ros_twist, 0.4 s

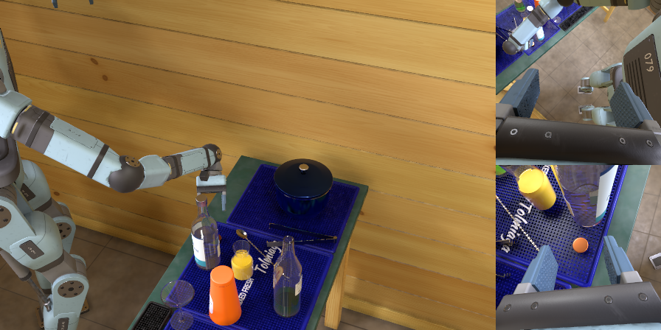R 609 -409 132, -25 -70 -66, -94 33 1, 62. L 361 20 720, -14 -76 -63, -99 17 2, 94. Camera 226 -1727 1475, 28 71 -65, 92 -38 -3

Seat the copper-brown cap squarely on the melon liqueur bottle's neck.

right_twist: {linear: {x: 0.003, y: 0.001, z: -0.037}, angular: {x: -0.10, y: 0.02, z: -0.03}}
right_gripper: {position: 0.059}
left_twist: {linear: {x: 0.000, y: 0.000, z: 0.000}, angular: {x: 0.00, y: 0.00, z: 0.00}}
left_gripper: {position: 0.094}
